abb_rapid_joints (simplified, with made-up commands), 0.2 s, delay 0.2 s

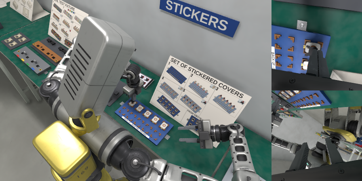R joints 102 74 -118 98 -22 89 -150, 316 -245 155, -46 81 -38, -53 -59 -61, 39. L joints 94 33 -105 111 -91 77 -15, 389 96 51, 0 0 -100, 100 -5 0, 0. Torso joints 376. Base. Camera -105 -349 899, 49 42 -76, 65 -76 0
T_ROB_R: MoveAbsJ [101.7,73.6,-118.4,97.9,-22.0,89.0,-149.8], v10, fine, tool0;
T_ROB_R: g_MoveTo 38.9;
T_ROB_L: MoveAbsJ [94.3,32.7,-104.7,110.9,-91.0,77.0,-15.1], v10, fine, tool0;
T_ROB_L: g_MoveTo 0.0;
Set_torso [375.5];
Set_base [0.0,0.0,0.0];

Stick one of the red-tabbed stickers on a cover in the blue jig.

T_ROB_R: MoveAbsJ [101.0,73.8,-118.4,97.1,-20.8,89.7,-150.3], v20, fine, tool0;
T_ROB_L: MoveAbsJ [93.7,32.5,-105.0,110.9,-91.7,76.6,-12.8], v20, fine, tool0;
